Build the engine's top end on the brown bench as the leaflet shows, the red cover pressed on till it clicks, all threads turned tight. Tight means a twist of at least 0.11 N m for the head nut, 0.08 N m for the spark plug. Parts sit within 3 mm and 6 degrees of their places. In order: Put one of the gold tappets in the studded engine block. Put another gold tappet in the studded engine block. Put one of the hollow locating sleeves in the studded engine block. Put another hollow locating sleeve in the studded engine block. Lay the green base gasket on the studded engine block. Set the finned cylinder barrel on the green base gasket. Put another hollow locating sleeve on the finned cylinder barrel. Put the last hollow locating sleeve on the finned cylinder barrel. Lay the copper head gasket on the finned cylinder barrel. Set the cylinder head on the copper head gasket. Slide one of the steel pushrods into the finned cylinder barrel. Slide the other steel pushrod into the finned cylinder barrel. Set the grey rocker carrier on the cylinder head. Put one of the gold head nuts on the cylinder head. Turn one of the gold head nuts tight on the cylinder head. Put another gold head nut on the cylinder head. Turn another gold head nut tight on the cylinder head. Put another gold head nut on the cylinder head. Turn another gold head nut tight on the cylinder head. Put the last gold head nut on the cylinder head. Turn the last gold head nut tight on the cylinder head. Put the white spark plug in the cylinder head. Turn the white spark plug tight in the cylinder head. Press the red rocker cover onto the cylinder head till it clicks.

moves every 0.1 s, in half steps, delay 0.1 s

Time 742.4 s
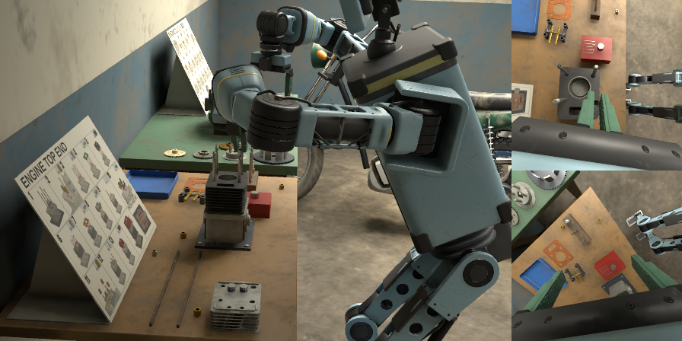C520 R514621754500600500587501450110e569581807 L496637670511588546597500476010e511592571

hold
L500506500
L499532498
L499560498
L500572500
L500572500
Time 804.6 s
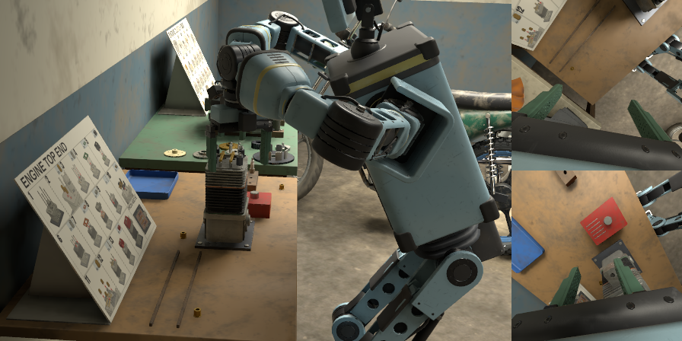C520 R488643716499600500585500447042e525575783 L495622590500600500589500545110e541586531

R507548610500540500500e561532571
R507554610502540499500e561538565
R506558607502538499500e560538557
R506562602500538500500e559538549
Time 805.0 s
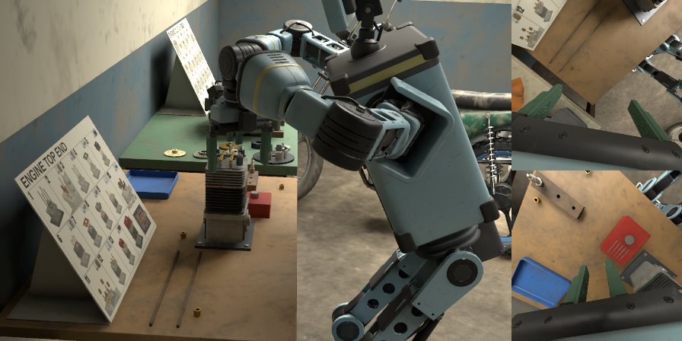C520 R490654740499600500565500424028e539583798 L495622590500600500589500545110e541586531

R505568600500540500500
R505570600500540500500
R505570600500538500500
R505570600502538499500
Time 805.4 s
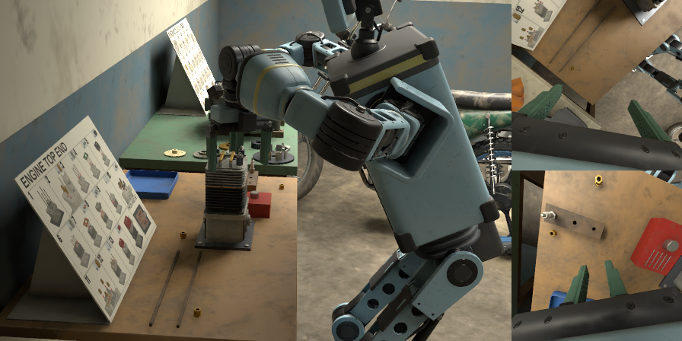C520 R491670763500600500539500408028e551593806 L495622590500600500589500545110e541586531

R507570598502538499500
R506568596501538502500
R505558581501532502500
R503542561500524500500
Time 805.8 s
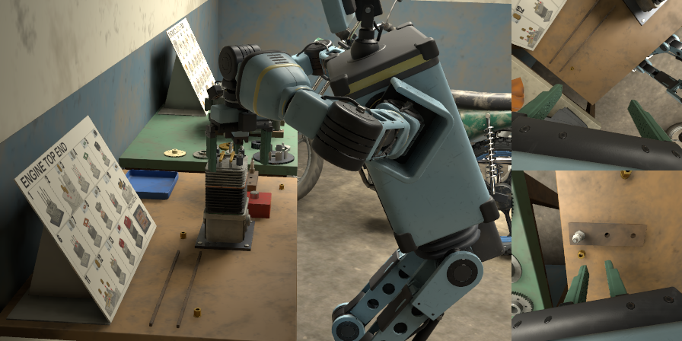C520 R492685784500600500513500401028e559599809 L495622590500600500589500545110e541586531

R501522532502512499500
R502506510503504501500
R500500500
hold
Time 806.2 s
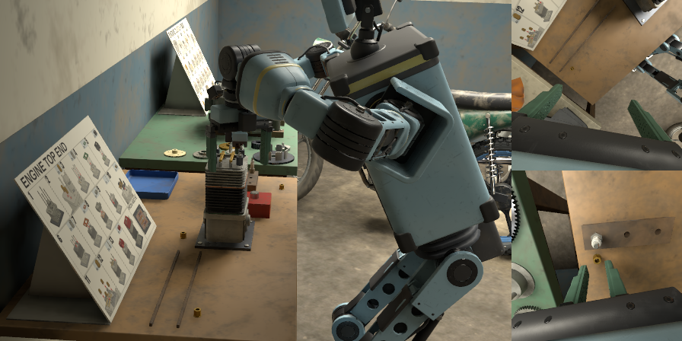C520 R493687788500600501507501400028e560600810 L495622590500600500589500545110e541586531

R500502500
R499518498497498499500
R499536498497496499500
R500542500500496500500
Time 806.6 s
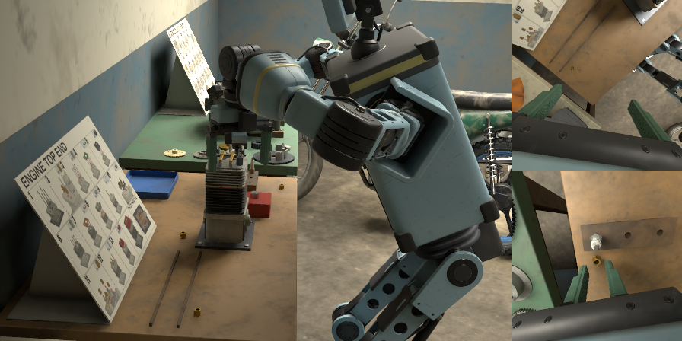C520 R493692788500600500508500400028e558602809 L495622590500600500589500545110e541586531

R500536500
R500520500
hold
hold
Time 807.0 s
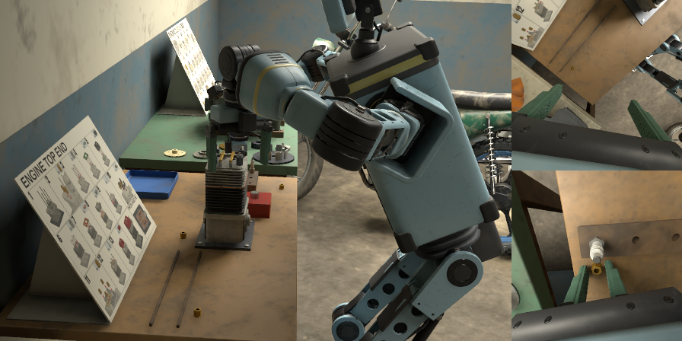C520 R493696788500600501509501400028e556603809 L495622590500600500589500545110e541586531

R500498500500500500472
R500500500
hold
hold
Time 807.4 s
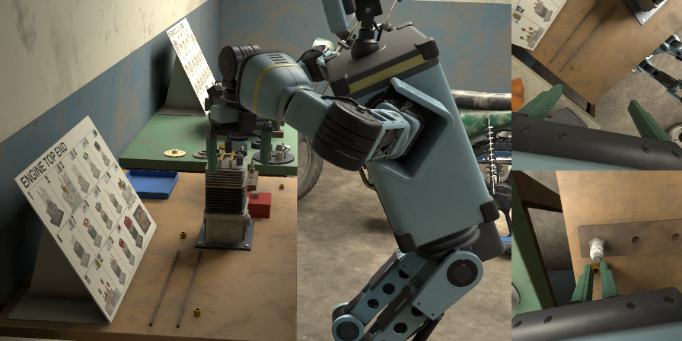C520 R493696788500600501509501400013e556603809 L495622590500600500589500545110e541586531

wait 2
R497482482500484500500
R495462459500464500500
R491448435500442500500
R487442415500424500500e470476488
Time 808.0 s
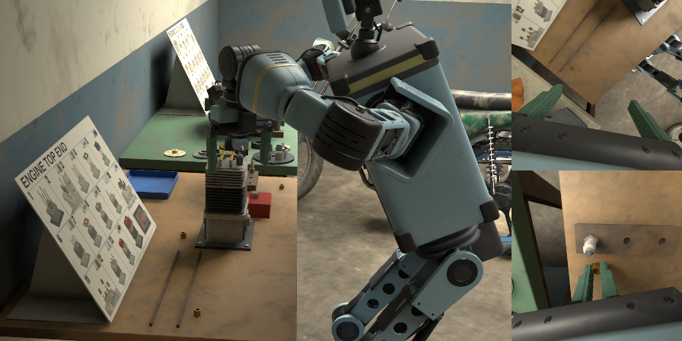C520 R492691781500600501528501404013e555601808 L495622590500600500589500545110e541586531

R486440405500416500500e460470483
R486442405500414500500e453472477
R488442404499412498500e452474475
R485438403499412498500e448470470
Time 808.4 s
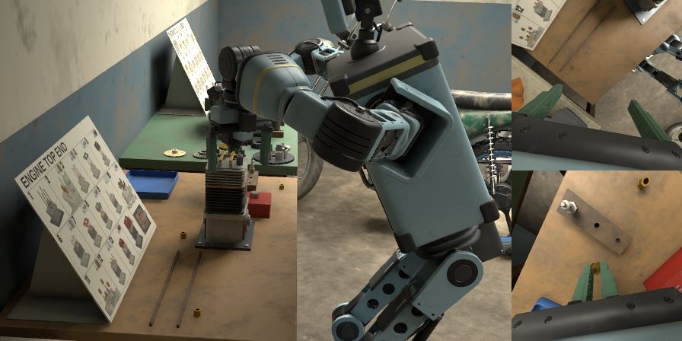C520 R489677760499600500580501440013e545595803 L495622590500600500589500545110e541586531

R487442402500412500500e444474463
R485438403500412500500e444468459
R488440404500414500500e444468453
R486438405498414501500e446464447
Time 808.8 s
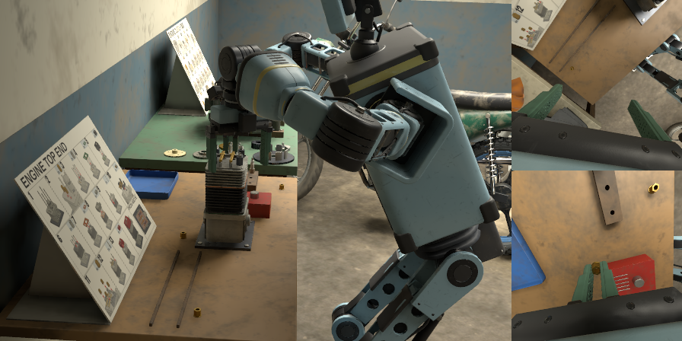C520 R486664739500600500600500504013e533588794 L495622590500600500589500545110e541586531

R488442404500412500500
R487440402500412500500
R488442404500414500500
R486440405500414500500e455470431
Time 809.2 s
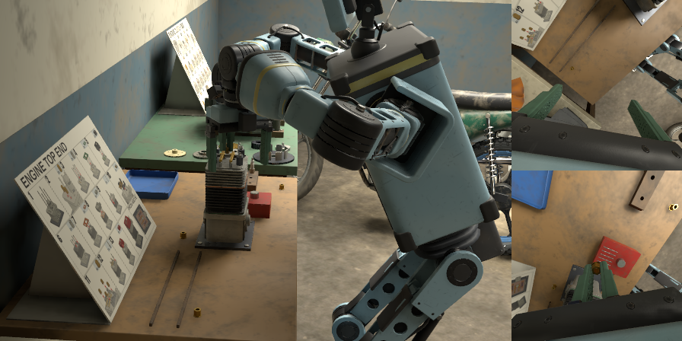C520 R483650717500600500575500566013e521582780 L495622590500600500589500545110e541586531

R486440405500412500500e457472426
R486440405498412501500e461478423
R487442407500416500500e464482422
R487448415500422500500e469486424
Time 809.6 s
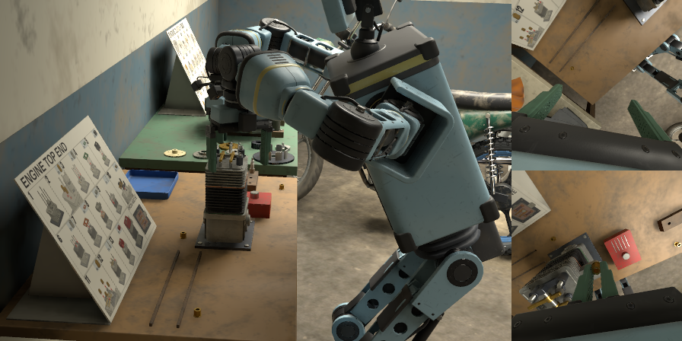C520 R480637696500600500518500598013e513576763 L495622590500600500589500545110e541586531

R492482439500444500500e480494446
R496510465498468501500
R498514488498486501500
R499506498
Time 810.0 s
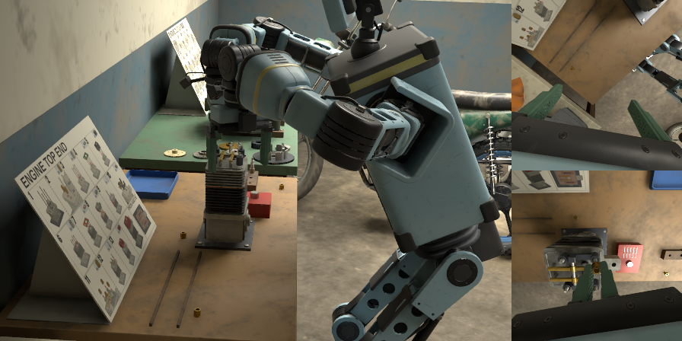C520 R479634684500600500482500598013e509576755 L495622590500600500589500545110e541586531

hold
hold
R500506500
R500514500
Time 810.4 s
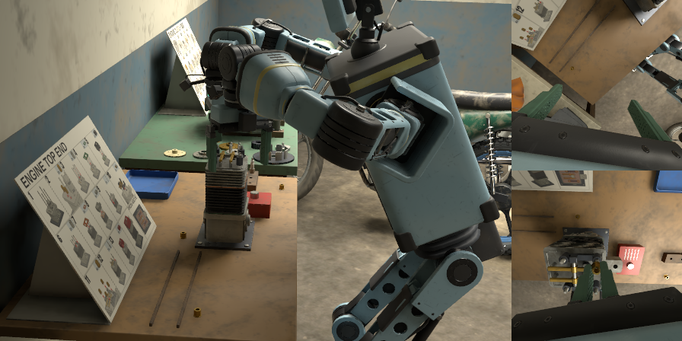C520 R479635684500600499481501598013e509577755 L495622590500600500589500545110e541586531

R501518502
R501516502
R500510500
hold
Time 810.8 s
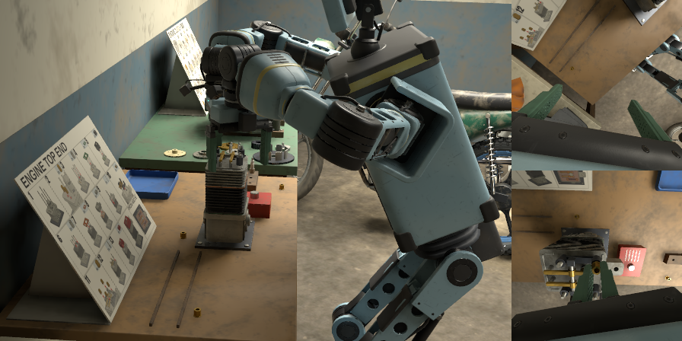C520 R479638684500600499481501598013e509578755 L495622590500600500589500545110e541586531

hold
R500502500500548500500
R499502498500596500500e502486493
R499502498500612500500
R499502498500614500500e505482496
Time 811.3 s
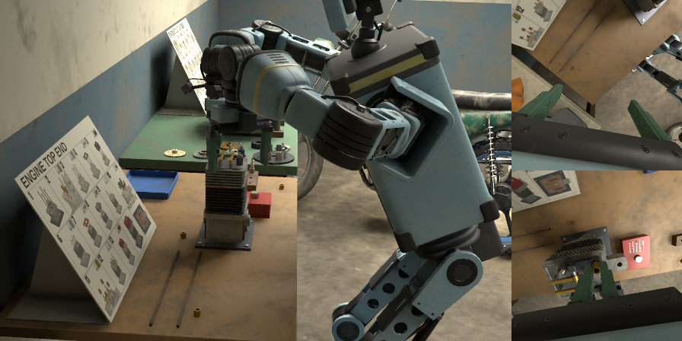C520 R479638684500600500527500596013e509576755 L495622590500600500589500545110e541585531

R500502500499614498500e506476493
R500502500500614500500
R500502500502614499500e505480492
R500502500499614498500
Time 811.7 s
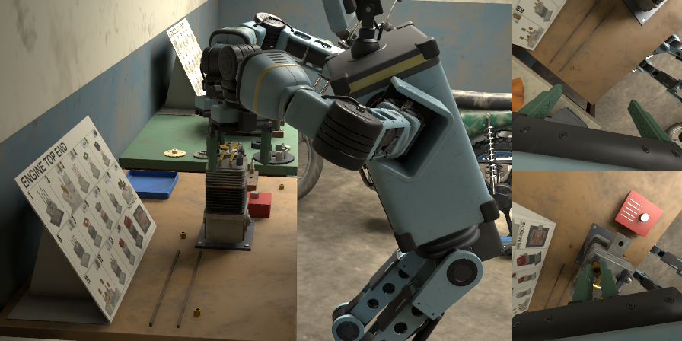C520 R479638684500600499591500541013e511571754 L495622590500600500589500545110e541586531

R500502500500612500500e507476491
R500502500502612499500
R500502500500614500500e508474488
R500502500500614500500
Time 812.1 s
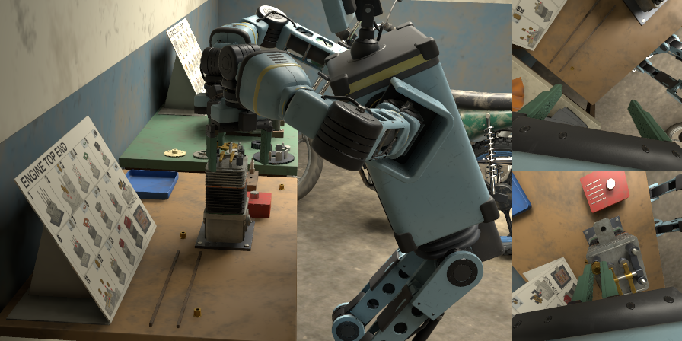C520 R479638684500600500590500457013e513566752 L495622590500600500589500545110e541586531

R501504502499614498500e510472488
R501504502499614498500
R501504502502614499500
R501504502502612499500e510474481
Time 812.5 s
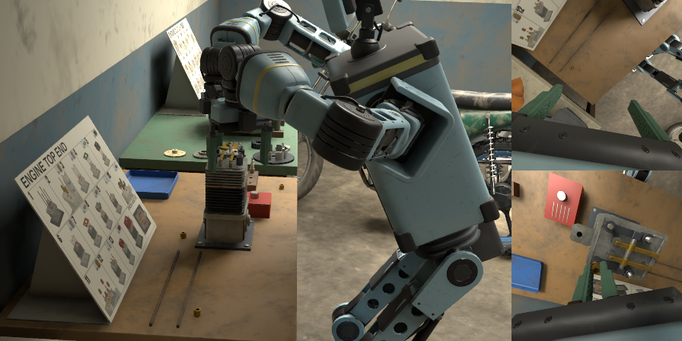C520 R478638684500600499525499403013e515560749 L495622590500600500589500545110e541586531

R501504502499612498500
R501504502500614500500e515468477
R501504502502614499500
R501504502502614499500e515470473
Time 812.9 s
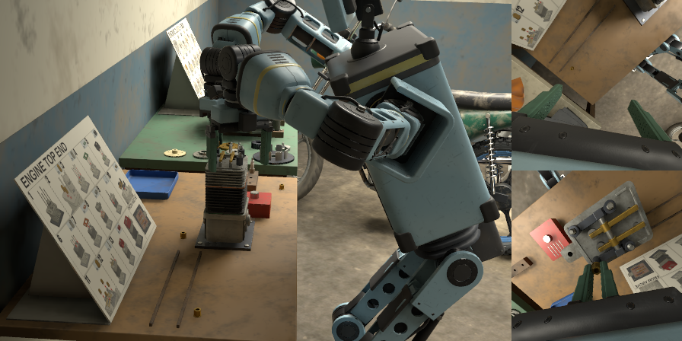C520 R478638684500600499442499418013e518554744 L495622590500600500589500545110e541586531

R503504501500614500500
R501504502500606500500e518470468
R500504500501564497500
R500504500502522499500
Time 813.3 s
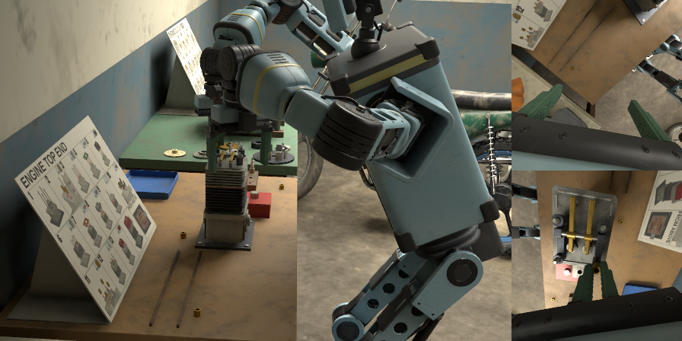C520 R479638684500600499401500484013e521548739 L495622590500600500589500545110e541586531

hold
hold
R500504500500498500500
R499504498500498500512e494510507
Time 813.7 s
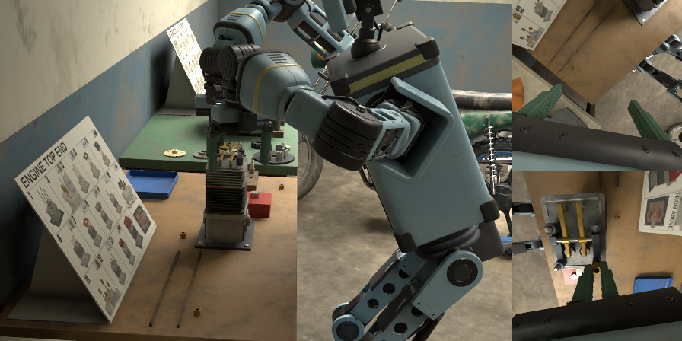C520 R479638684500600499401500489013e522548739 L495622590500600500589500545110e541586531

hold
hold
hold
R500498500500492500500
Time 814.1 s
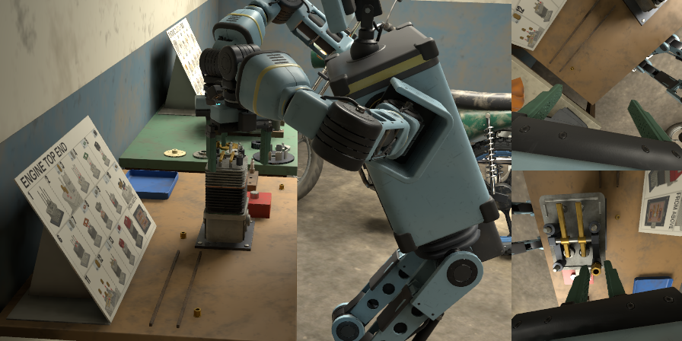C520 R478639684500600500401500488025e521549739 L495622590500600500589500545110e541586531

R502500499500450500500e473544542
R500500500500408500500e459578567
R495500504498390501500
R498500501500386500500
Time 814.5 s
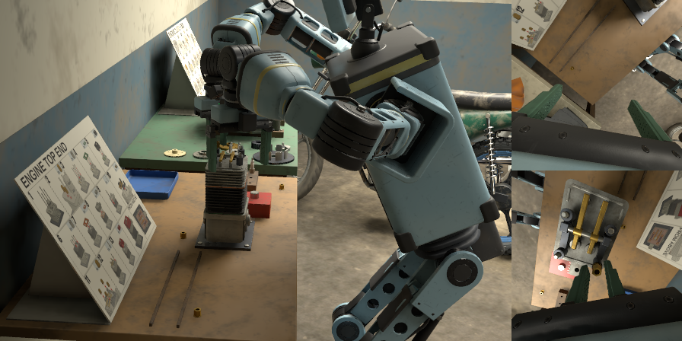C520 R478639684500600499424500435025e515561749 L495622590500600500589500545110e541586531

R501498497500386500500e488528513
R502500499500386500500
R500500500500388500500e491524510
R500502500500386500500
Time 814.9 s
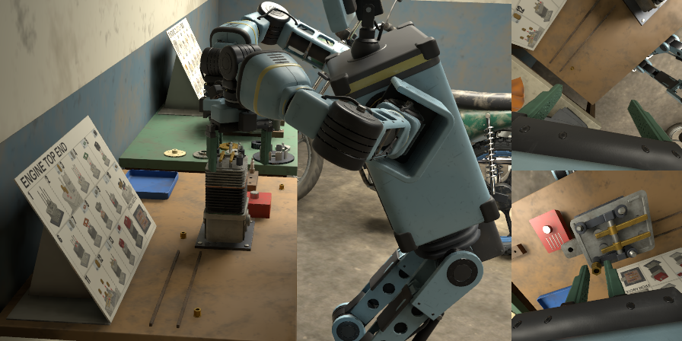C520 R479638684500600500500500400025e512567752 L495622590500600500589500545110e541586531

R500500500500386500500e493524509
R500500500500386500500
R500500500500386500500e493520505
R500500500500386500500
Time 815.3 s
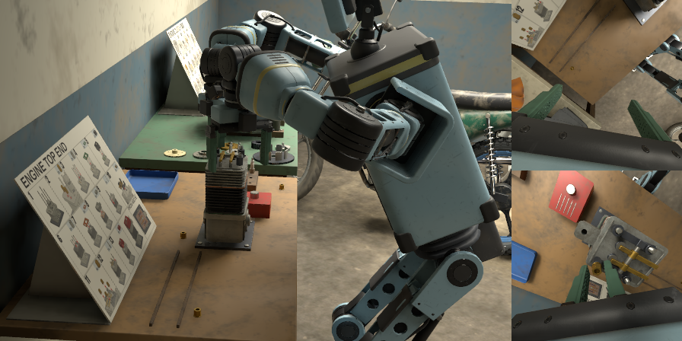C520 R478638684500600499577500436025e511572754 L495622590500600500589500545110e541586531

R500500500500386500500e495518504
R500500500500386500500
R500500500500388500500e495518504
R500500500500386500500
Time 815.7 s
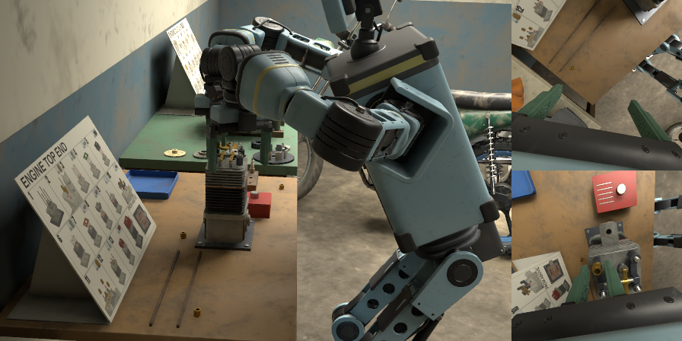C520 R479638684500600499598500518025e509577755 L495622590500600500589500545110e541586531

R500500500500386500500e498514505
R500502500500386500500
R500498500500386500500e496514500
R500500500500386500500
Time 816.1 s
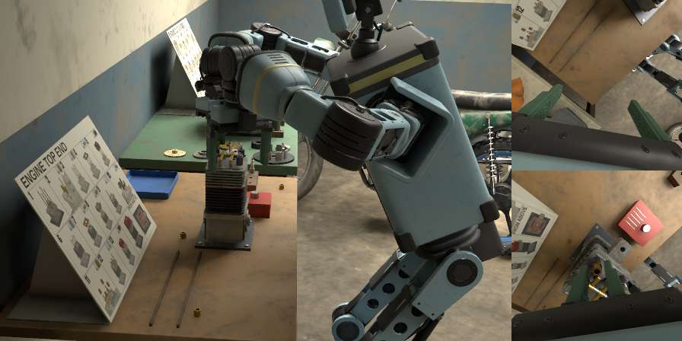C520 R479638684501600500550500587025e508580755 L495622590500600500589500545110e541586531

R500500500498386501500e497514503
R500502500500388500500
R499498498500388500500e499510503
R502500499500394500500
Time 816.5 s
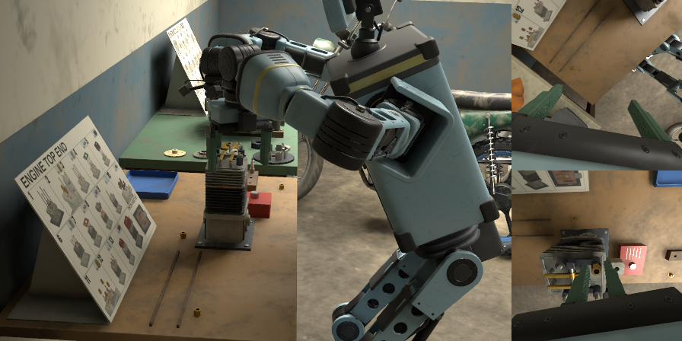C520 R479638684501600500466500594025e508583756 L495622590500600500589500545110e541586531

R500500500500434500500
R500500500500478500500
R500500500
R500500500500500500500
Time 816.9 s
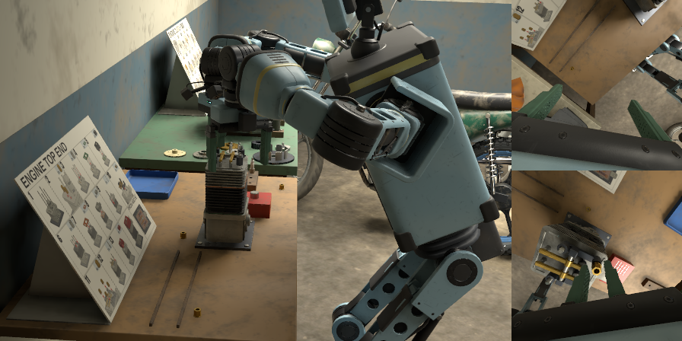C520 R479638684500600500440500580025e507585756 L495622590500600500589500545110e541586531

hold
R500500500500500500475
hold
hold
hold
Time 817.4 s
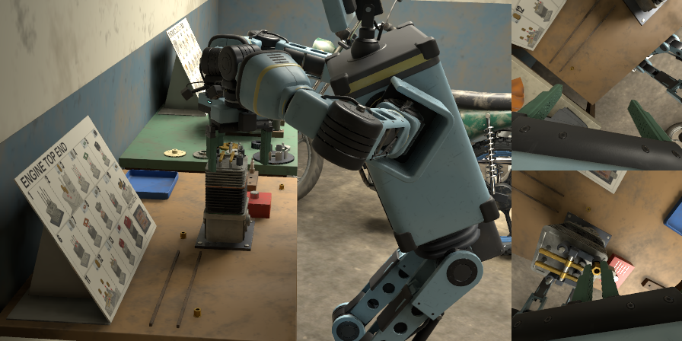C520 R479638684500600500440500580013e507585756 L495622590500600500589500545110e541586531

R500500500500508500500
R500500500500548500500
R500500500500592500500e502488499
R500500500500610500500
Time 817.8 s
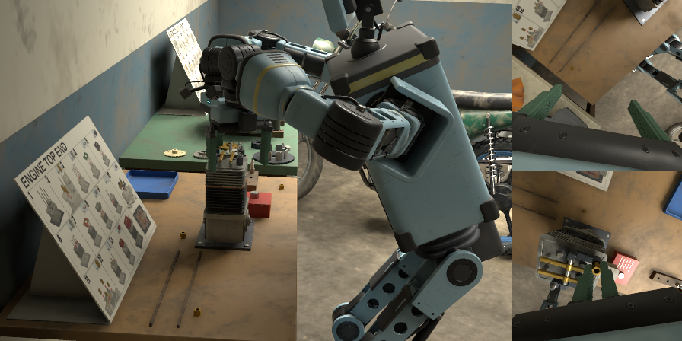C520 R479638684500600499472501596013e508584756 L495622590500600500589500545110e541586531

R500500500500614500500e502484499
R500500500500614500500
R500500500500612500500e503480497 Le502498499
R500500500500614500500
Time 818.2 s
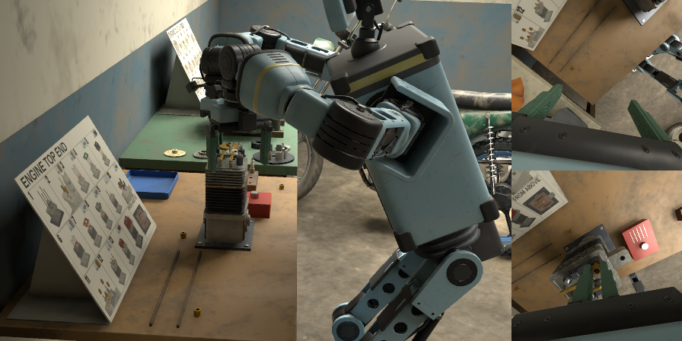C520 R479638684500600499555500583013e509580756 L495622590500600500589500545110e541585531

R500500500500614500500e506480498
R500500500500614500500
R500500500502614499500
R500500500500612500500e504480494
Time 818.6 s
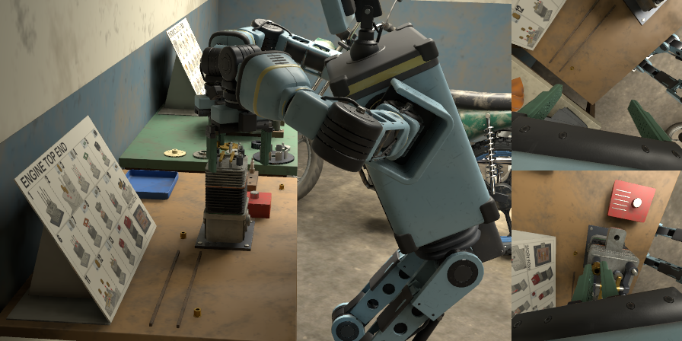C520 R479638684500600500599500511013e509577755 L495622590500600500589500545110e541586531

R500500500500614500500
R500500500499614498500e506476493
R499500498500614500500
R499500498500614500500
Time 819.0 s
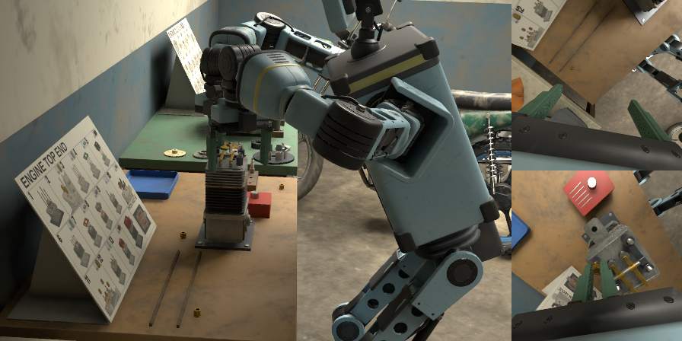C520 R479638684500600500573500431013e511571754 L495622590500600500589500545110e541585531

R499500498500614500500e507476491
R500500500500614500500
R498500501500614500500e507478491
R498500501500612500500
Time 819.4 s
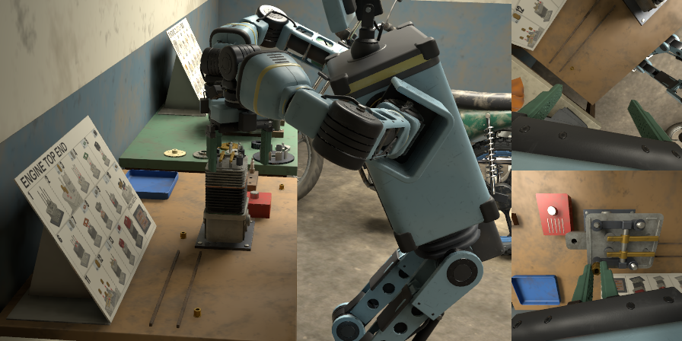C520 R479638684500600500494500400013e512566752 L495622590500600500589500545110e541586531

R498500501500612500500e510472488
R498500501500614500500
R498500501500614500500e513468484
R498500501500614500500
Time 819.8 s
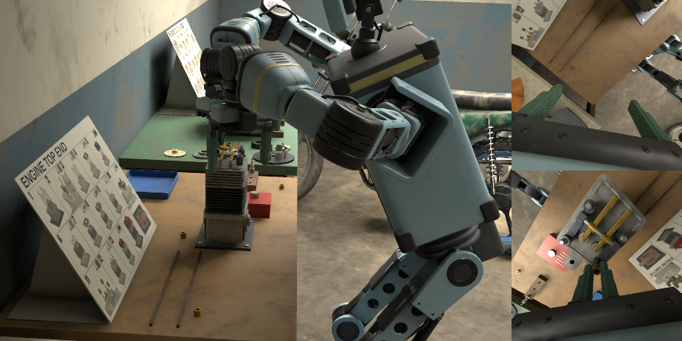C520 R479638684500600499420500440013e515560749 L495622590500600500589500545110e541586531

R498500501502606499500
R498500501500566500500
hold
hold
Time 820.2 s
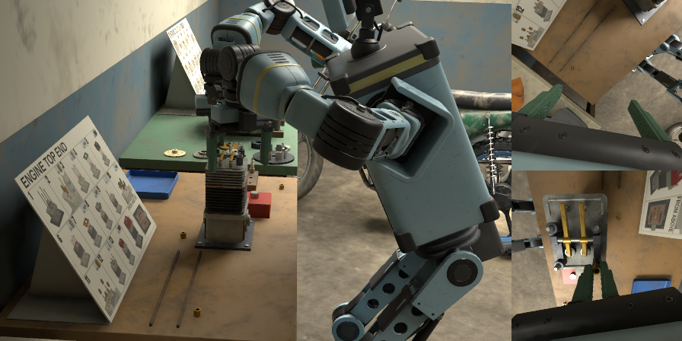C520 R479638684500600499401500487013e516557747 L495622590500600500589500545110e541586531

R498500501500500500500
R498500501500500500512
hold
hold
hold
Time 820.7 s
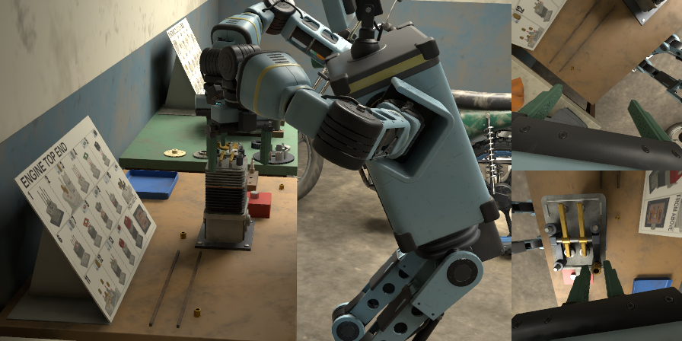C520 R478638684500600499401500487025e516557747 L495622590500600500589500545110e541586531

R502500499500492500500
R502500499500452500500e497506503
R500500500500408500500
R500500500500388500500
